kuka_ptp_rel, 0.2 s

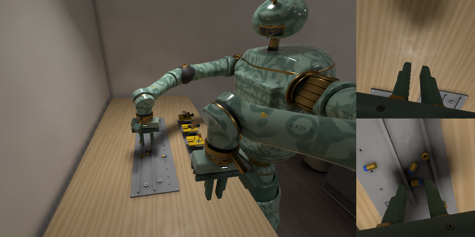R joints 95 -3 -100 47 -116 97 -65, 593 0 48, -1 0 -100, 100 -8 -1, 29. L joints 119 73 -108 115 129 -106 -15, 430 365 146, 0 0 -100, 100 0 0, 16. Torso joints 283. Base. Camera 567 620 495, -16 -87 -47, -99 17 1

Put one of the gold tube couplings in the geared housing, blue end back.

R: PTP_REL {A1 -0.15, A2 -0.07, A3 -0.03, A4 -0.04, A5 -0.04, A6 -0.12, A7 0.10}
L: PTP_REL {A1 -0.03, A2 0.00, A3 0.00, A4 -0.06, A5 -0.02, A6 0.03, A7 -0.07}
